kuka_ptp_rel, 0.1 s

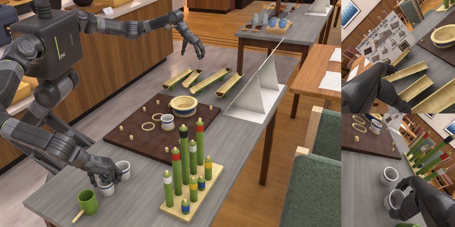R joints 36 69 -36 70 101 -54 -48, 490 -513 47, 0 0 -100, 86 51 0, 53, tips 15 11 125, 24 79 125, 6 79 125, -10 40 66, -21 39 60. L joints 60 47 -35 77 64 -74 -7, 610 352 175, 0 0 -100, -93 36 0, 96, tips 15 12 123, 21 -106 124, 4 -106 125, -13 -107 122, -28 -104 102. Torso joints 255. Base. Camera 961 -1163 801, -26 80 -54, 96 27 -6

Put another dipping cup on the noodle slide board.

R: GRIP(48.9)
R: SET_thumb({thumb_x 0.0, thumb_y -4.2, thumb_z 0.0})
R: SET_index({index_x 0.0, index_y -1.6, index_z 0.0})
R: SET_middle({middle_x 1.0, middle_y 3.7, middle_z 0.0})
